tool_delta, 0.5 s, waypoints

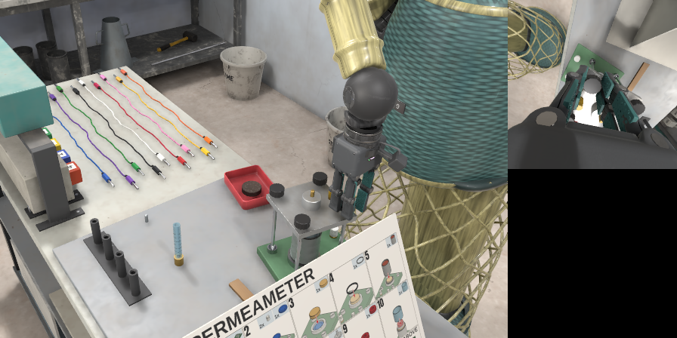R 203 623 756, -1 100 1, -76 0 -65, 26. Base. Camera 840, 2 59 81, 100 -4 0

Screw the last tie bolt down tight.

R500500504499500367510 B501500500
